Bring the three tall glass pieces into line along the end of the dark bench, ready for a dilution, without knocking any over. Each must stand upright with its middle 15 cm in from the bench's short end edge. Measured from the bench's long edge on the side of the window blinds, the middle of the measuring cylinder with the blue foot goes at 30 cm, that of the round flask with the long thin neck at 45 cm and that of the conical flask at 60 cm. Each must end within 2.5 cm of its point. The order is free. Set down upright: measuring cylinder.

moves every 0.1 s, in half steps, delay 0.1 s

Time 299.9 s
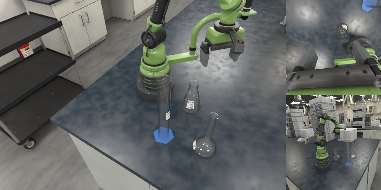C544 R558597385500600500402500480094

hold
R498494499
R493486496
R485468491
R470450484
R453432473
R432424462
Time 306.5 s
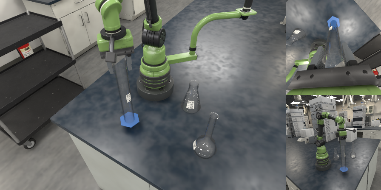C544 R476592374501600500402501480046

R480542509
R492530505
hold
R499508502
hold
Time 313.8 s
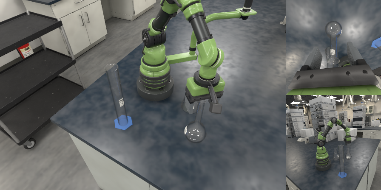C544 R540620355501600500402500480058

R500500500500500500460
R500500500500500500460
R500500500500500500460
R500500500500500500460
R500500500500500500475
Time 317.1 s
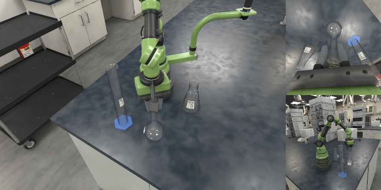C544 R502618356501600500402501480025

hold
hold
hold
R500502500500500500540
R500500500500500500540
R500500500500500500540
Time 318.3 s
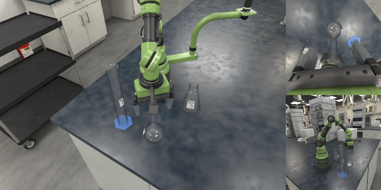C544 R502620356501600500402501480094

R500474500
R502450501
R508430503502500501500
R527428514503500502500
R549436528506500501500
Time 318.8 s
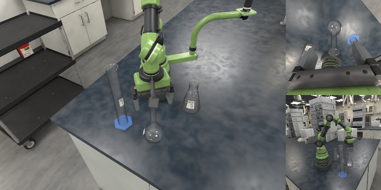C544 R502612357500600500402500480094

R576458545508500503500
R601478558511500502500
R616492567511500502500
R622500573512500500500
R620512579512500500500
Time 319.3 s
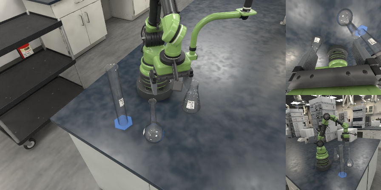C544 R518606366498600506402500480094

R613524587512500500500
R599544594513500501500
R583562598512500500500
R563572596511500502500
R546572585509500501500
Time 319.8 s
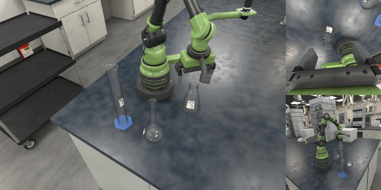C544 R538612382497599513402500479094

R529560567509500501500
R517544548
R508526529
hold
hold
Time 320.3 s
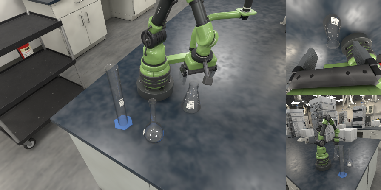C544 R543622393496599517402500479094

hold
hold
R502508501
R501518503
R500536504
R497552508
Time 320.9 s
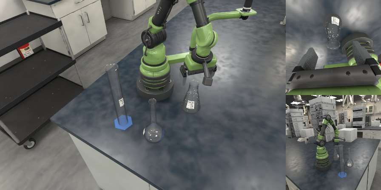C544 R543623394497598517402500480094

R497560508
R497558508
R499546506
R499534506
hold
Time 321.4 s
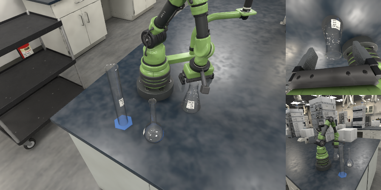C544 R543633395497598517402500479094

hold
hold
R500502500500500500460
R500500500500500500460
R500500500500500500460
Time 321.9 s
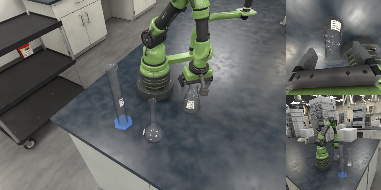C544 R543636395497598517402500480086

R500500500500500500460
R500500500500500500460
R500500500500500500490
R500498500500500500490
R500490500500500500490
R500476500
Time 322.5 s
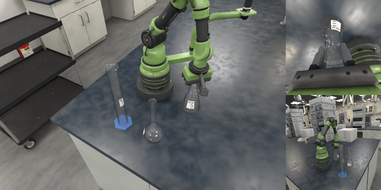C544 R543636395497598517402500480039

R501454498
R501436498
R500434500
R500446500
R500466500
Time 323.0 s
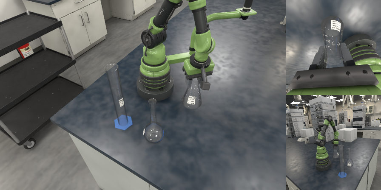C544 R543627395497598517402500480039

hold
hold
hold
hold
R499500490
R496500476
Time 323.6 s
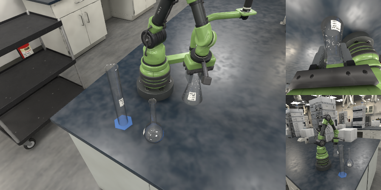C544 R543623395497598517402500479039

R491500450
R485498425
R482500397
R479500379
R477500366
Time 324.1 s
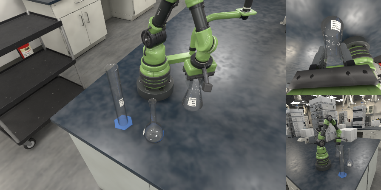C544 R541623386497598518402501480039

R473500361
R473502358
R473506358
R474514359
R476524365
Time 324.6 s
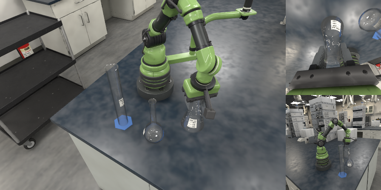C544 R537624359497598518402501479039

R478540383
R484552408
R489554442
R494548468
R498536485
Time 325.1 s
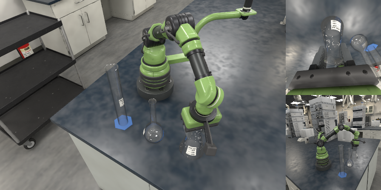C544 R533631338497598518402500480039

R500526493
hold
hold
hold
hold
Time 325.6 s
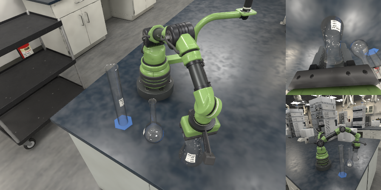C544 R533636336497598517402500480039

R500502500500500500540
R500502500500500500540
R500500500500500500540
R500500500500500500521
hold
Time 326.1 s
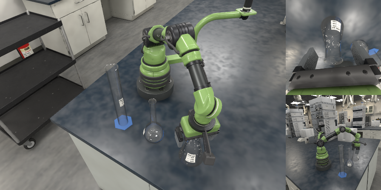C544 R533636336497598517402500480094

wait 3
R500498500
hold
R500494500
R500486500
R501470498
R501450494
R503426492
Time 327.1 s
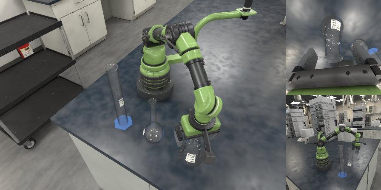C544 R533634336497598517402500480094

R502404489
R503394492
R501398494
R501414498
R500438500
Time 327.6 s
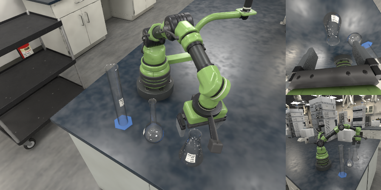C544 R533617335497599517402500480094

R500460500
hold
R500490500
hold
hold
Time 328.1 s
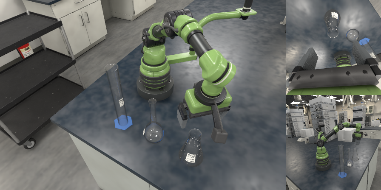C544 R533609335497598517402500480094

hold
hold
hold
hold
hold
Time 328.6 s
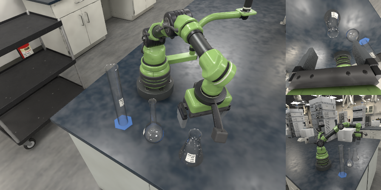C544 R533609335497598517402500480094

hold
hold
hold
hold
hold
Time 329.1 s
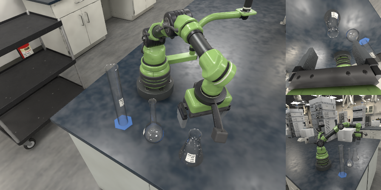C544 R533609335497598517402500480094

done
